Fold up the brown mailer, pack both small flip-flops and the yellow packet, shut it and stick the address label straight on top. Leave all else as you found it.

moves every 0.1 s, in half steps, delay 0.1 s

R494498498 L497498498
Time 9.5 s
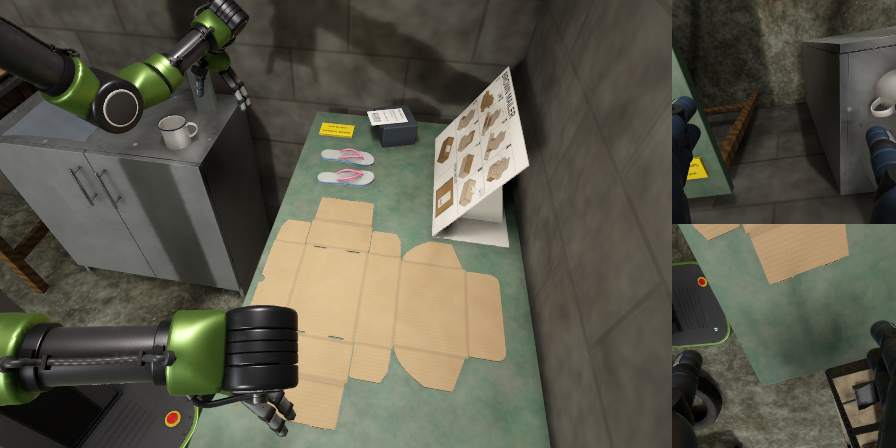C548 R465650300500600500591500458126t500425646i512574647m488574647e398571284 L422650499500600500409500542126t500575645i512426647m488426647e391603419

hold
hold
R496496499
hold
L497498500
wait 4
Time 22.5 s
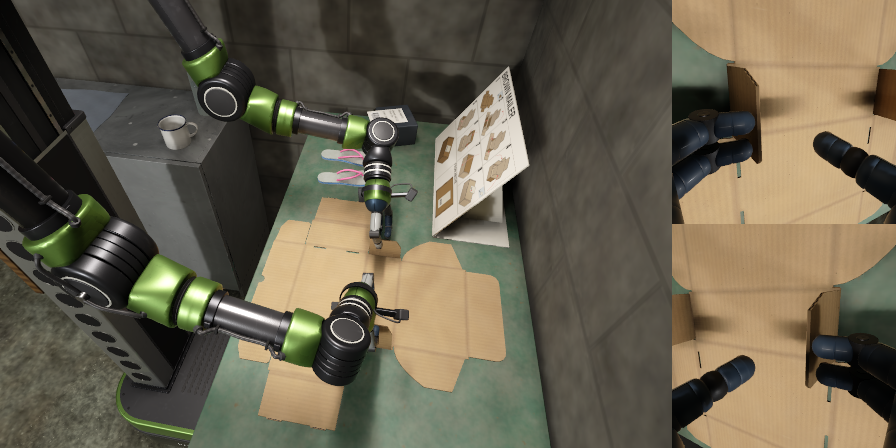C548 R515679345523591534489537408040t500471630i512528631m488529631e420614332 L526679400509591460476463410040t500529629i512472631m488471631e441613446

R452492393482502531500 L496492616528496523500
R444504397484502525500 L489504616523498519500
R436514401486502519500 L477514615519498514500
R426522405489500514500 L469520613516500509500
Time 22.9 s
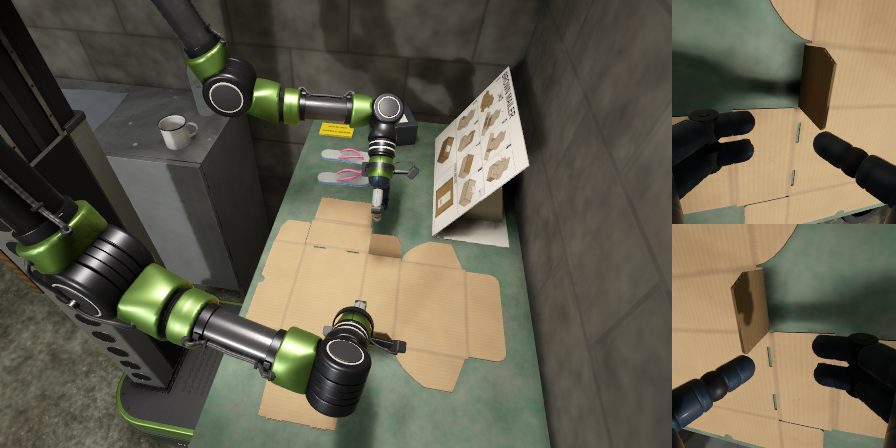C548 R507680327510596525483526405040t500471630i512528631m488528631e419614329 L524679420500596473481474405040t500529629i512472631m488472631e443613450

R423524409492500511500 L463524614512500507500
R430538416494500508500 L467538605509500504500
R443560426495500506500 L475562591
R458584439 L485584571
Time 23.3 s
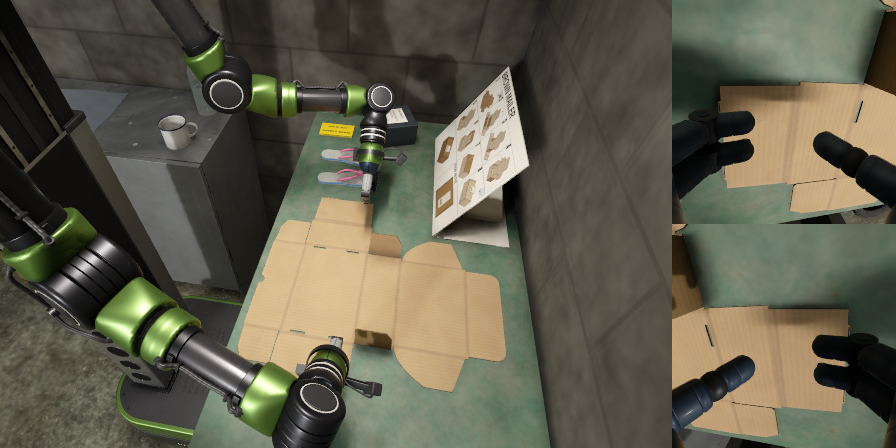C548 R495686313505598521482522404040t500471630i512528631m488528631e416614325 L519686438497598478482478404040t500529629i512472631m488472631e441613454

R472600454 L491600553
R482590474 L495588531
R490564490 L495564514503500500500
R495536504 L494534498
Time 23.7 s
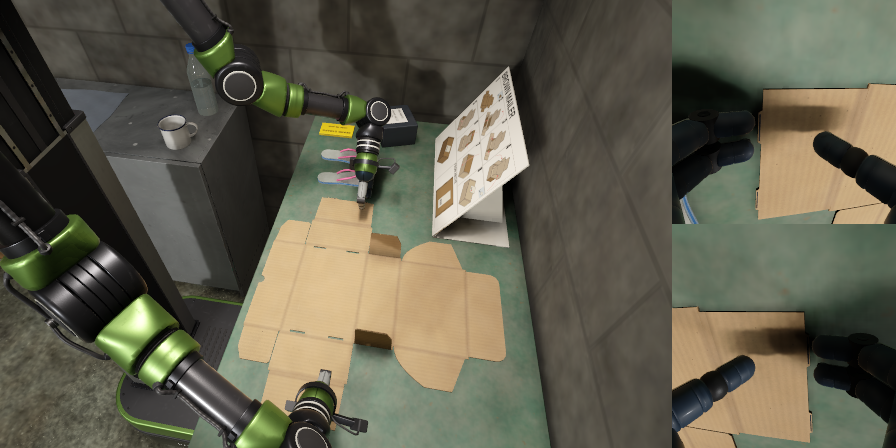C548 R492701307503598521482521404040t500471630i512527630m488528630e421611320 L518701445496598479482479404040t500529629i512472631m488472631e448611458

R499516512i500501500 L493516490
R499512519 L491512481
R499512524i500502502 L492512477
R501510523m500501502 L491508478i500499502
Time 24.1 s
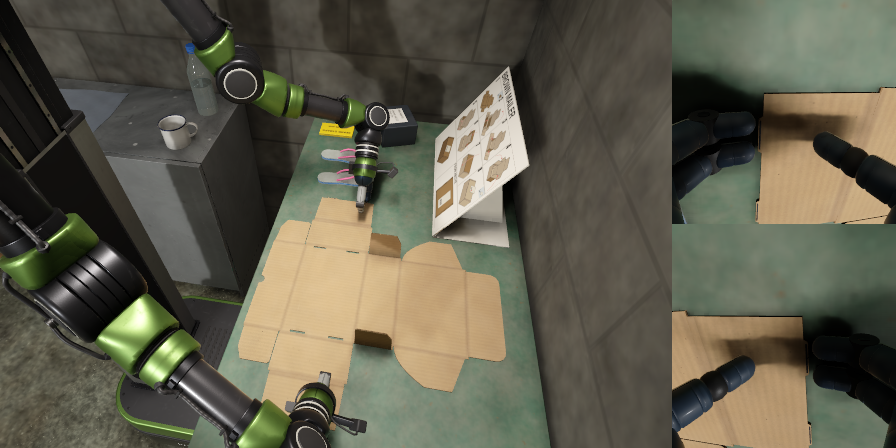C548 R492701308504598519482520404039t500471630i512528629m488527629e422611321 L518701444497598481482481404040t500529629i512472629m488473629e448610457

R500506520503500500500m500502503 L493506482
R498498516i500501503 L492498487m500499503
R497490515 L493488490i500501503
R498478513m500498502 L493476490i500502502m500502502
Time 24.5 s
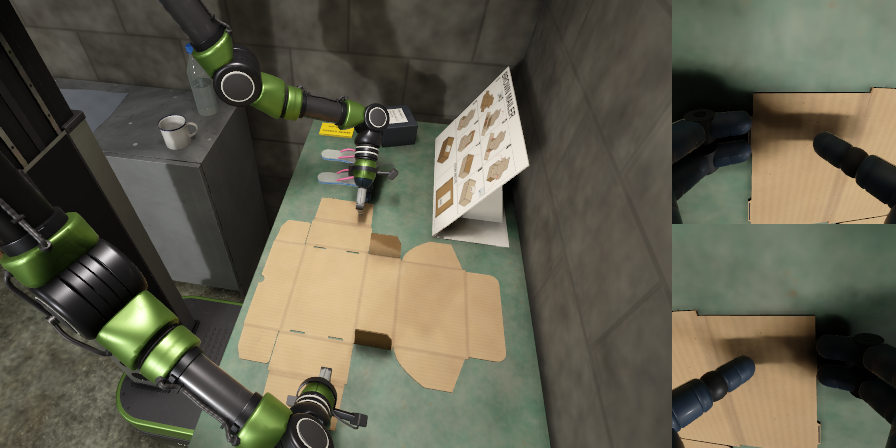C548 R492700309504598519481519404044t500471630i512531631m488532631e420612322 L518701442497598481482481404043t500529629i512469631m488469631e446611456

R498466516i500497501 L492464487
R499452522i500495500m500495500 L493450480i500505499m500505499
R500442530i500493499m500493499 L489444472i500507498m500507498
R502442544i500491497m500491497 L486442458i500509497m500509498
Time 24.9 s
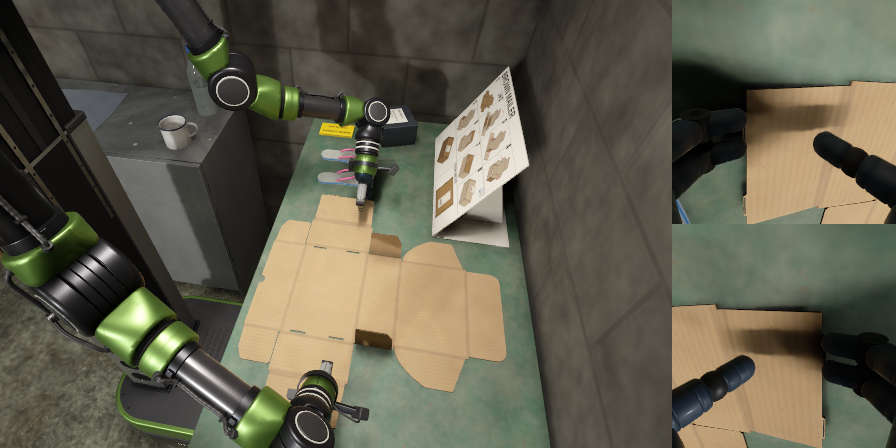C548 R493694311504598519481520404047t500471630i512535634m488535634e416614325 L517694441497598481482481404047t500529629i512465633m488465633e441613455

R506444556i500489496m500488496 L483446445i500511497m500511497
R509454569i500486496m500486496 L480454433i500513496m500513497
R512464578i500484495m500484495 L480466423i500515495m500516496
R511480586507498500500i500484496m500483496 L477482416492502504500i500516496m500516497
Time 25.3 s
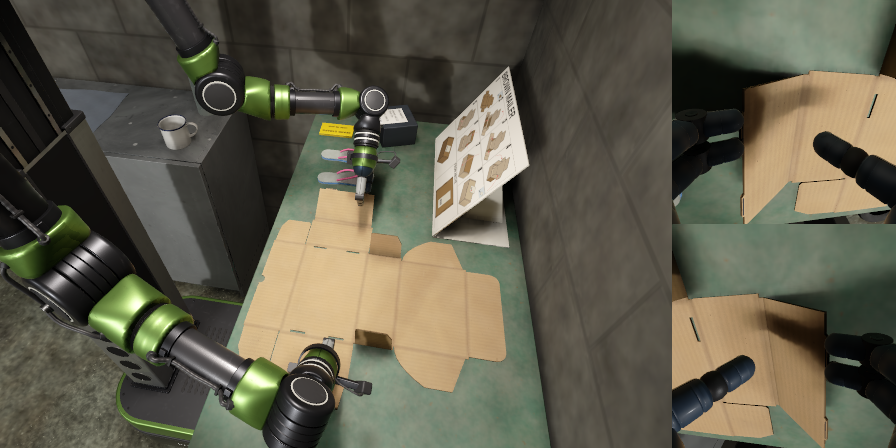C548 R494683319505598518481518404044t500471630i512532630m488532629e413615329 L516683433498598482482482403044t500529629i512468629m488468629e437615452

R511496586513498499500i500487498m500486498 L477496416489502504500i500513498m500513499
R505504551516500499500m500493502 L484504454486500505500i500506501m500506502
R495504496516500499500i500500504m500500504 L495504506485500504500i500499504m500499505
R485506449508500499500i500505506m500505506 L504506552490500503500i500495505m500494506
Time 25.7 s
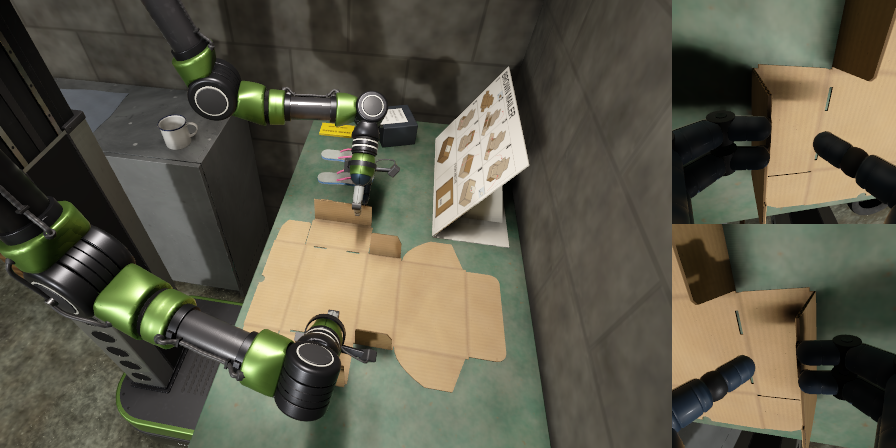C548 R496682328504597524482524405027t500471630i512516625m488515625e412616331 L514682424496597477482476405028t500529629i512484625m488485625e435616450

R481514429500500500500i500509507m500509507 L510514574500500500500i500491506m500490507
R480510426493500502500i500511507m500511507 L509512576507500500500i500489506m500488507
R483498433493500502500i500512506m500512506 L509496569508500499500i500489506m500488506
R485486449493500502500i500510504m500510504 L505486551i500491504m500490504
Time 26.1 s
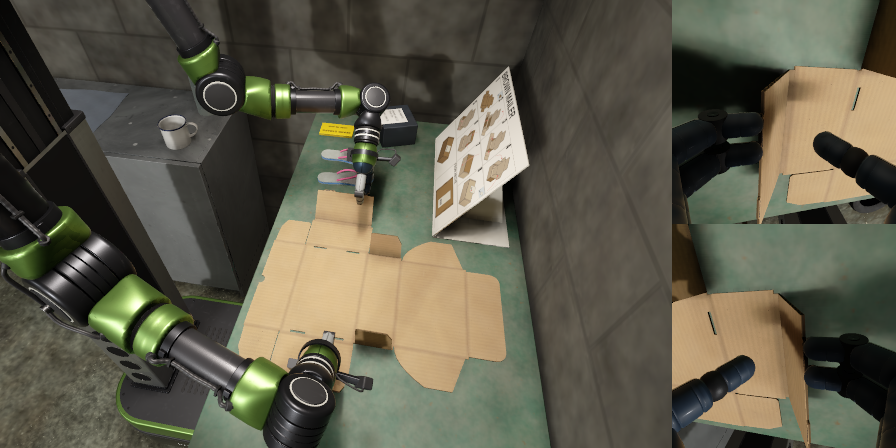C548 R493683316504597522482523404037t500471630i512526632m488525632e414615327 L516683436496597478481478404038t500529629i512474632m488474632e438615453

Ri500504500m500504500 L503480530i500497500m500497500
Ri500500498m500500498 L498490513i500500498m500500498
Ri500498498 Li500502498m500502498
hold
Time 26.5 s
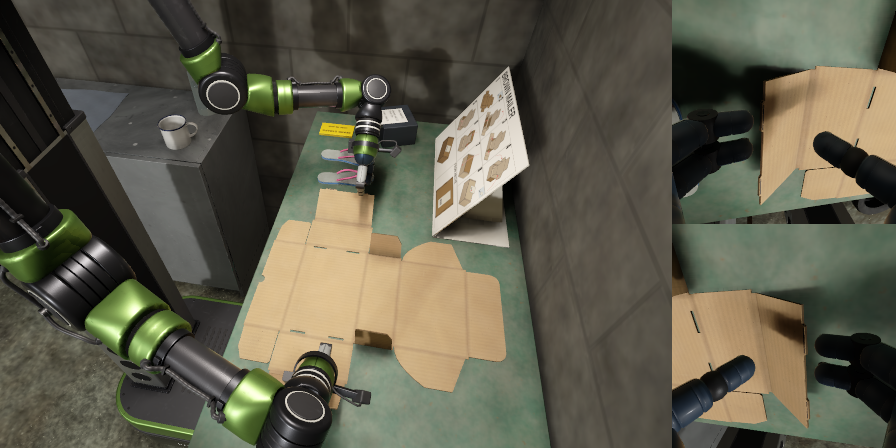C548 R492681312504598520482521404040t500471630i512529631m488528631e413615327 L517681440496598479481479404041t500529629i512471631m488471631e438615454

hold
hold
hold
L496498502
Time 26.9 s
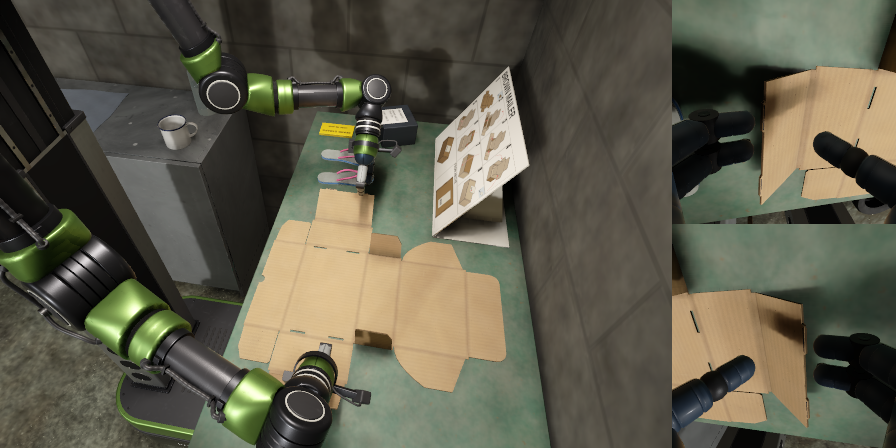C548 R492681312504598520482521404040t500471630i512528631m488528631e413615327 L517681440496598479481479404040t500529629i512472631m488472631e438614454

hold
hold
hold
R492500504 L491500498
R463502523 L456502492
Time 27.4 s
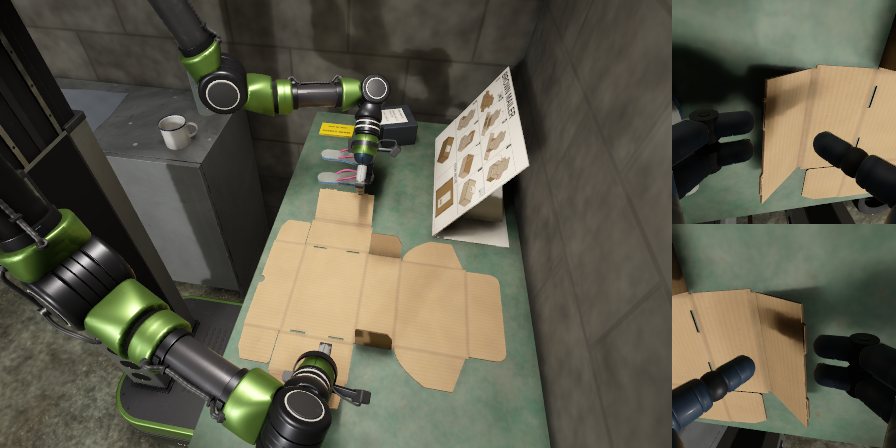C548 R492681312504598520482521404040t500471630i512528631m488528631e413615327 L517681440496598479481479404040t500529629i512472631m488472631e438615454

R428506547 L415506484
R401508564 L385508477
R389508572 L372508475
R388510574 L370510474
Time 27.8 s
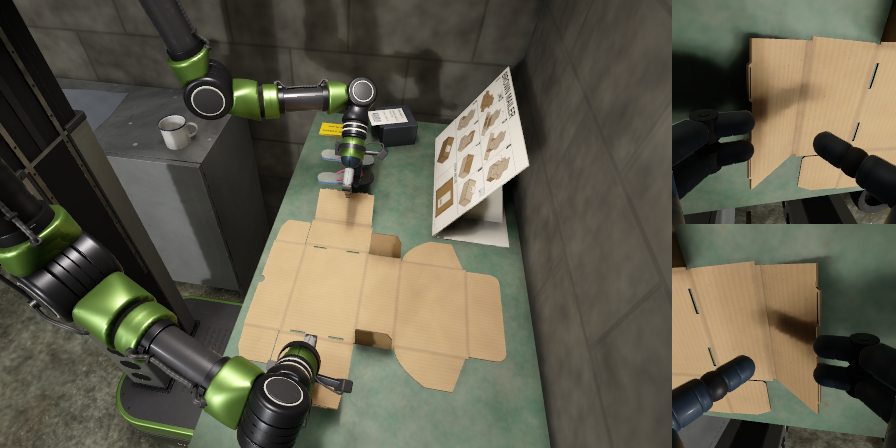C548 R481682319504598520482520404040t500471630i512528631m488528631e399619335 L504682438496598479481479404040t500529629i512472631m488472631e421618451

R394516573 L374516472
R407536573 L388538467
R422560572 L401560462
R442584562 L423584466
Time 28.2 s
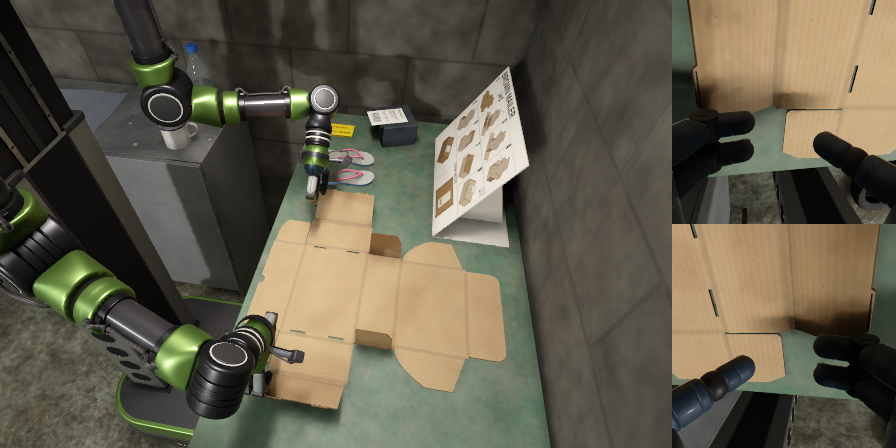C548 R464686331504598520482520404040t500471630i512528631m488528631e383619344 L483686432497598479481479404040t500529629i512472631m488472631e403619448

R458596546 L443594473
R477580528 L467580483
R490556517 L484556488
R498528513 L494528488
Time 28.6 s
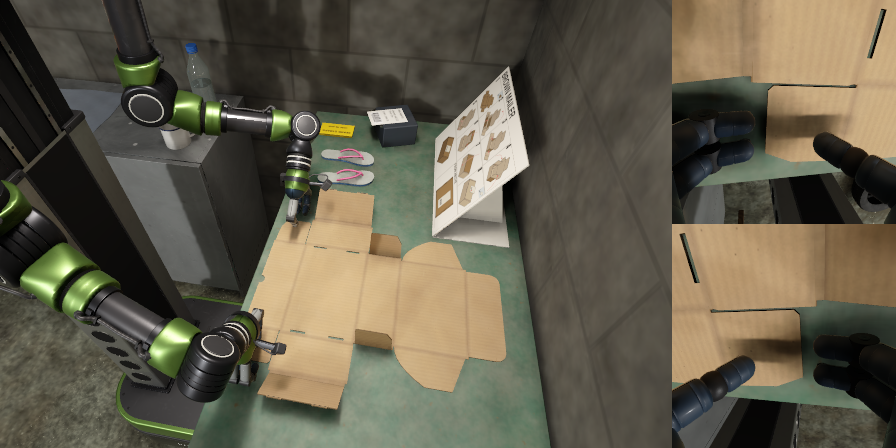C548 R457700339503598520482520404040t500471630i512528631m488528631e380619345 L474700428496598479481479404040t500529629i512472631m488472631e400619448

R499514514 L495514486
R500512520 L493510482i500499501
R500510520i500501502m500501502 L493510480499500502500
R500506517 L495506484i500499502
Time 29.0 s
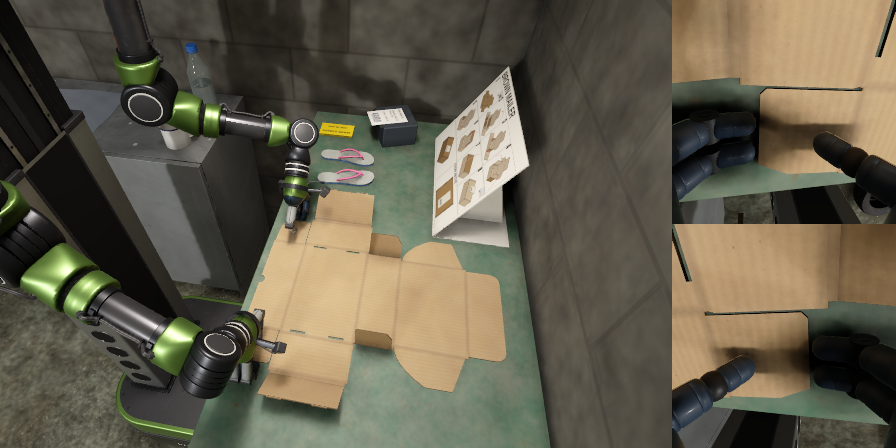C548 R458701341504598519482519404039t500471630i512527629m488527629e379618345 L474701426497598480481480404039t500529629i512473629m488473629e399619449

R499502512m500501503 L496502489m500499503
R500496510i500500503 L496494492i500500503
R498486509 L496486492
R499476512m500498502 L496474489
